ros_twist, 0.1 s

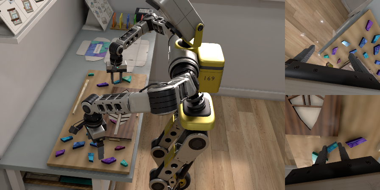R 383 -247 55, 0 0 -100, 98 22 0, 35. L 386 379 172, 0 1 -100, 50 -87 -1, 110. Base. Camera 180 1257 1097, 3 -80 -60, -100 -6 3

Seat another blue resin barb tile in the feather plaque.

right_twist: {linear: {x: -0.029, y: 0.051, z: 0.062}, angular: {x: -0.02, y: 0.02, z: 1.06}}
right_gripper: {position: 0.033}
left_twist: {linear: {x: 0.000, y: 0.000, z: 0.000}, angular: {x: 0.00, y: 0.00, z: 0.00}}
left_gripper: {position: 0.110}
cmd_vel: {linear: {x: 0.000, y: 0.000}, angular: {z: 0.00}}
